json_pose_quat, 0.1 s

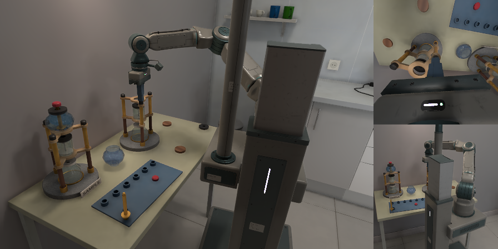R 60 541 252, 0 0 -100, -100 -3 0, 0. Base. Camera -848 70 622, 86 25 -44, 30 -95 4
{"arm": {"position": [0.060, 0.541, 0.252], "rotation": [0.000, -0.719, 0.695, 0.001], "gripper": 0.000}, "base": [0.000, 0.000, 0.000]}

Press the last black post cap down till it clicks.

{"arm": {"position": [0.060, 0.541, 0.261]}}
